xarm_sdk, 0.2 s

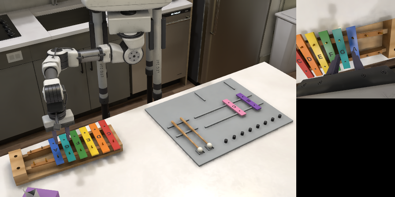R 698 -328 109, 1 0 -100, 30 -95 1, 36. Base. Camera 1746 -129 1041, -80 11 -59, 14 99 0
arm.set_servo_cartesian([698.1, -327.7, 108.5, 179.7, -0.3, 17.3])
arm.set_gripper_position(280)
base.move(0.0, 0.0, 0.0)

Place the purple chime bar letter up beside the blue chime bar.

arm.set_servo_cartesian([683.6, -272.9, 113.9, 180.1, -0.2, 17.9])
arm.set_gripper_position(303)
